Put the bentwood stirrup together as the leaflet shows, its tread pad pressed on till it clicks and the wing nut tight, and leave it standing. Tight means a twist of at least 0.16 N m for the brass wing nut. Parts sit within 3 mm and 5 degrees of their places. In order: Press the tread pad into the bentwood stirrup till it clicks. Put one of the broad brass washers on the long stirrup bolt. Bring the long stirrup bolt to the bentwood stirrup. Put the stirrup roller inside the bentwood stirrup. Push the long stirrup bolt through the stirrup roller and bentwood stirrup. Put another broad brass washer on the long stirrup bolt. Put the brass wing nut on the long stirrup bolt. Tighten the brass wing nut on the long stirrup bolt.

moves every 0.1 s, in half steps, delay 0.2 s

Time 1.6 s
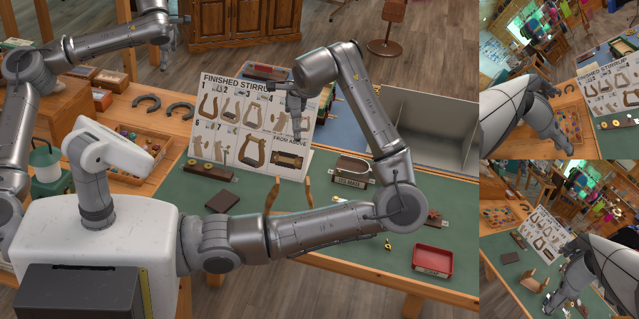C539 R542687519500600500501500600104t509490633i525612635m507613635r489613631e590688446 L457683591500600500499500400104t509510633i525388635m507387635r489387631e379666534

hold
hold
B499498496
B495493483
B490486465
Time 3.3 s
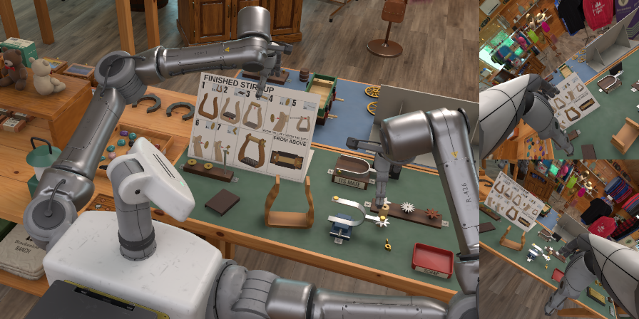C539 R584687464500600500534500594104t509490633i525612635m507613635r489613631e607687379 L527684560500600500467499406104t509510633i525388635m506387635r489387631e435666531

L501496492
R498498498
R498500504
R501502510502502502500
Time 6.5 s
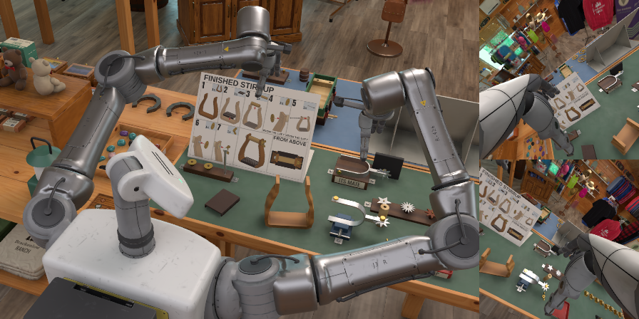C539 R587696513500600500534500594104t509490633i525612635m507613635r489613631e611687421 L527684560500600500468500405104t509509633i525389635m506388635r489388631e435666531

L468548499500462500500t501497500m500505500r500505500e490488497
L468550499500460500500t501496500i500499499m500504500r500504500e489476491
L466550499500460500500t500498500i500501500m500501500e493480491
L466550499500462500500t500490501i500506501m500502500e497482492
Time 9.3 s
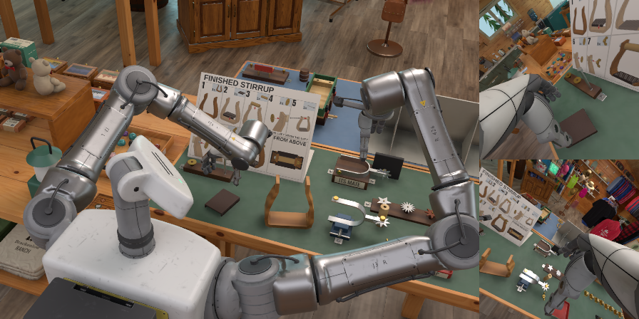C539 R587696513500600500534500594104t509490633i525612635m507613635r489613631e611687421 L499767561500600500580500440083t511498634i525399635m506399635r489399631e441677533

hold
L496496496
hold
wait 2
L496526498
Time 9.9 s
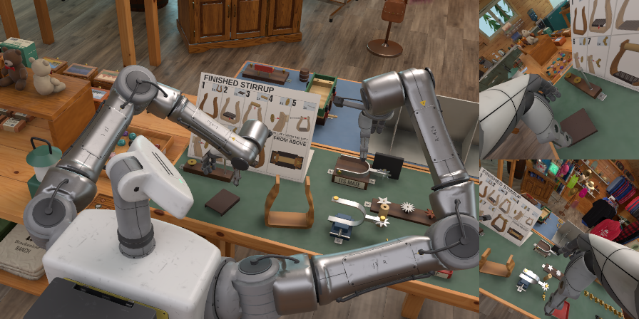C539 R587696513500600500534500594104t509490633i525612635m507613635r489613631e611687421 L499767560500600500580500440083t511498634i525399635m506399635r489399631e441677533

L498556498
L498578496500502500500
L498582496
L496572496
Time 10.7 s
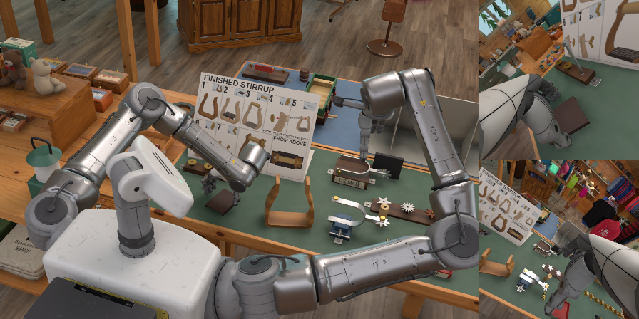C539 R587696513500600500534500594104t509490633i525612635m507613635r489613631e611687421 L499789560500600500580500440083t511498634i525399635m506399635r489399631e445691535

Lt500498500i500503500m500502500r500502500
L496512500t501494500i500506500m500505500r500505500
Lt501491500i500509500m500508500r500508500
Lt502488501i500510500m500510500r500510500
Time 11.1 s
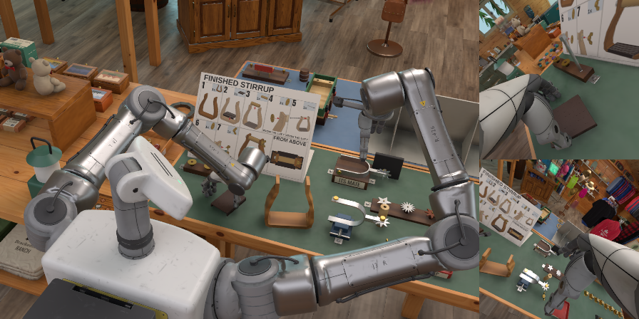C539 R586696512500600500534500594104t509490633i525612635m507613635r489613631e611687421 L499790560501600499580498440081t511499633i525402635m506401635r489401631e445692535

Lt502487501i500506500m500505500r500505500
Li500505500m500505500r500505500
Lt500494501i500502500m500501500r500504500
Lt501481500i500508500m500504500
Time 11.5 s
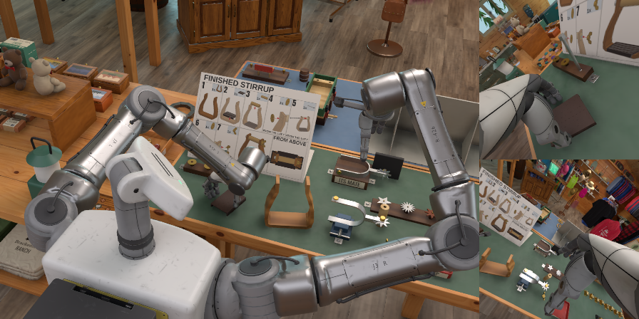C539 R587696512500600500534500594104t509490633i525612635m507613635r489613631e611687421 L500790559502600499579498439069t511496633i525412635m506410635r489409631e445692536

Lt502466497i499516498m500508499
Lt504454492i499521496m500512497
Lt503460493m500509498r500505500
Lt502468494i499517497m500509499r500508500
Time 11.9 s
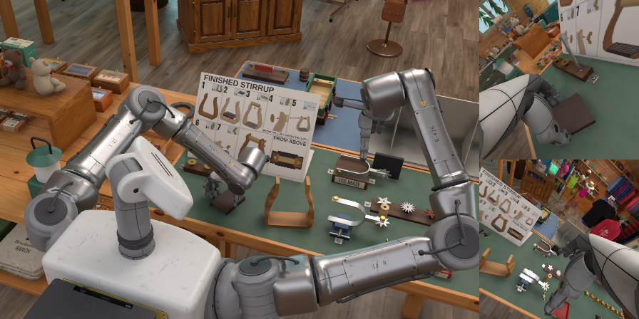C539 R587696512500600500534500594104t509490633i525612635m507613635r489613631e611687421 L500790559502600499580498439054t512487634i525418635m506416635r489413631e444692536

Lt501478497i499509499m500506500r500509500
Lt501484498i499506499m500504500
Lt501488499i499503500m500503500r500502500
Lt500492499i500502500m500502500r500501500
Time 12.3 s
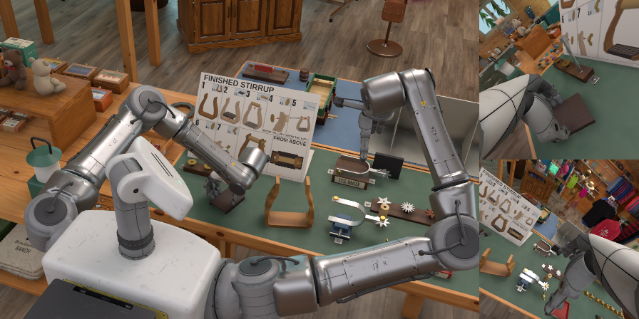C539 R587696512500600500534500594104t509490633i525612635m507613635r489613631e611687421 L500790560501600500580499440050t513486634i525422635m507417634r489422631e445692535

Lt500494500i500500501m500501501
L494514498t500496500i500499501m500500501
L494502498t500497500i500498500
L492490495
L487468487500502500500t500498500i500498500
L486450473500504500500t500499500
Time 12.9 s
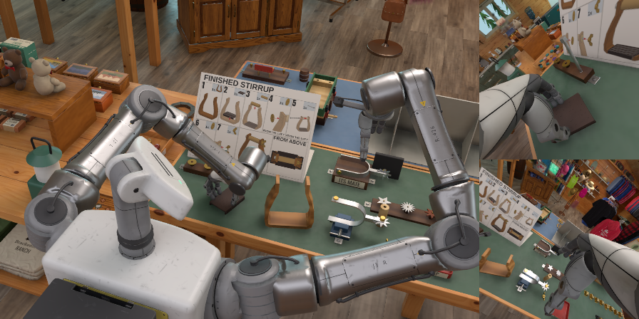C539 R587696513500600500534500594104t509490633i525612635m507613635r489613631e611687421 L499789560500600500580500440051t513486634i525421635m507417635r489423631e445691535

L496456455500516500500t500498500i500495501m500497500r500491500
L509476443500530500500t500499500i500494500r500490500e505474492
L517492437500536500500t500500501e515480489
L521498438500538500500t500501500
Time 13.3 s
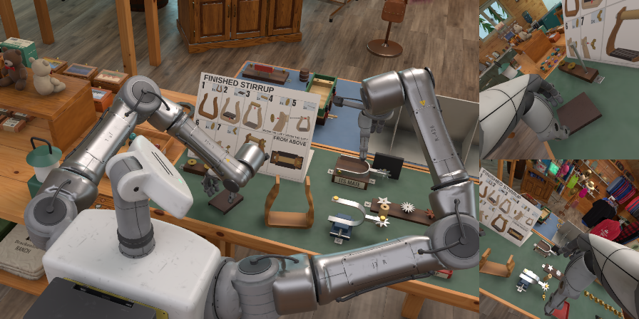C539 R586696512500600500534500594104t509490633i525612635m507613635r489613631e611687421 L499782552500600500572500431052t513484634i525416636m507415635r489416631e442684535

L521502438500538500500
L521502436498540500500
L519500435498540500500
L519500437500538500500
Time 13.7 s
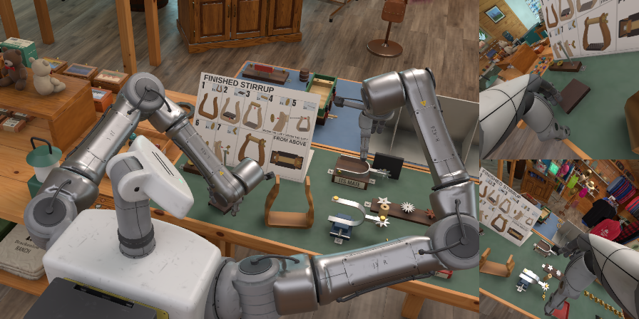C539 R587696513500600500534500594104t509490633i525612635m507613635r489613631e611687421 L504782539500600500551500414054t513485634i525414635m507414635r489413631e445681533

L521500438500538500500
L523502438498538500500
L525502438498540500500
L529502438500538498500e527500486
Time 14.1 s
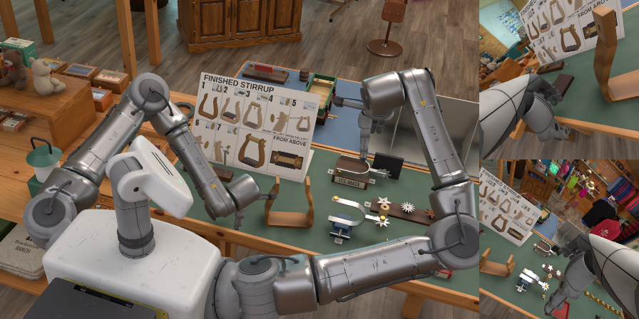C539 R587696513500600500534500594104t509490633i525612635m507613635r489613631e611687421 L509782526500600500525500403055t513485634i525414635m507414635r489413631e449680531

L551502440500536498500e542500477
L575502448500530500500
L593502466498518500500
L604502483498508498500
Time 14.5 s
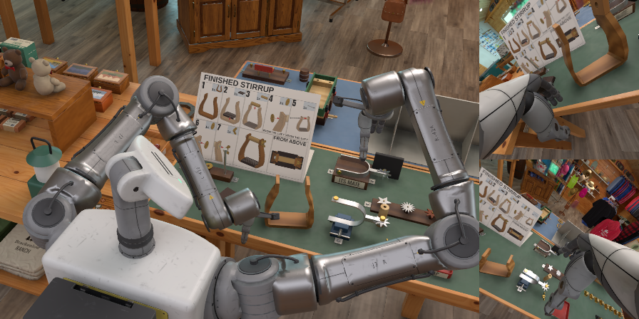C539 R586696513500600500534500594104t509490633i525612635m507613635r489613631e611687421 L519783514499600501499501400055t513485634i525414635m507414635r489413631e458681526

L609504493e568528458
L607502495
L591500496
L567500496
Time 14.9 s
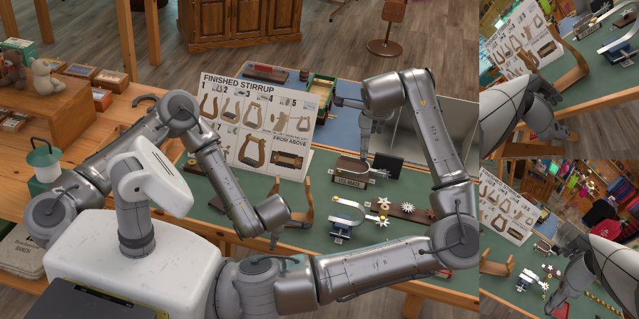C539 R587696513500600500534500594104t509490633i525612635m507613635r489613631e611687421 L541784512499600500496500400055t513485634i525414635m507414635r489413631e471686517

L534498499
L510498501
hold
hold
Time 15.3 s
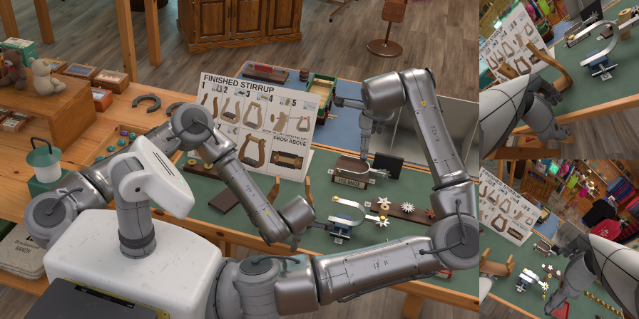C539 R587696513500600500534500594104t509490633i525612635m507613635r489613631e611687421 L551784511500600500496500400055t513485634i525414635m507414635r489413631e476689513

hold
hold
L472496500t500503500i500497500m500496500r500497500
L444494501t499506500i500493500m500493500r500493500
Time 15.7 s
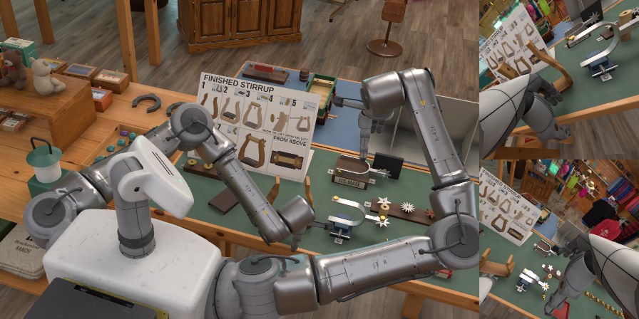C539 R587696513500600500534500594104t509490633i525612635m507613635r489613631e611687421 L551784511500600500496500400055t513485634i525414635m507414635r489413631e476689513

L415490503t498509500i500490500m500490500r500490500e455474534
L399490504t498511500i500489500m500489500r500489500e447466536
L391488503t498509500i500491500m500491500r500491500
L391488507500498502500
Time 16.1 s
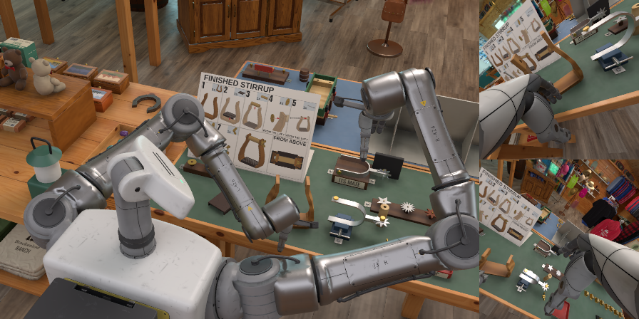C539 R587696513500600500534500594104t509490633i525612635m507613635r489613631e611687421 L536783512501600500496500400074t511494634i525403635m507404636r489403631e467684520

L398490522500488502500
L408492540500478502500e441482529
L431494554500470502500
L453494560500464502500
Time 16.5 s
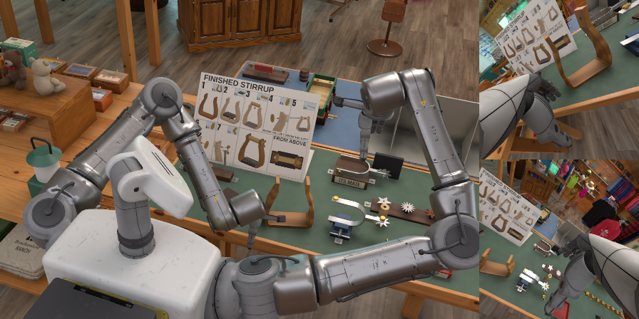C539 R587696513500600500534500594104t509490633i525612635m507613635r489613631e611687421 L516781517501600500503500400085t510499634i525398635m507399636r489398631e454679528

L468496566500462502500
L474496566500462502500
L479496564500462500500
L479496564502462500500
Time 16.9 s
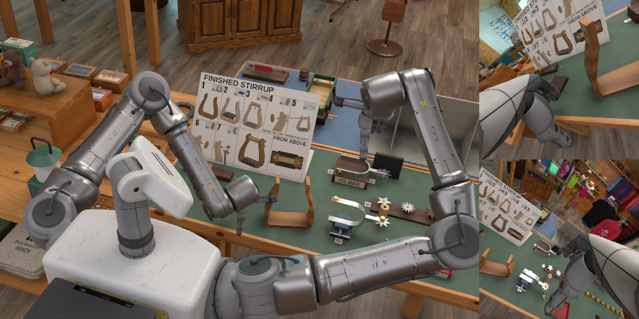C539 R587696513500600500534500594104t509490633i525612635m507613635r489613631e611687421 L508780530500600500529500404085t510499634i525398635m507399636r489398631e447679531

L477496564502462500500
L477496564500462500500e494508505
L477496564500464500500
L479494564502464500500
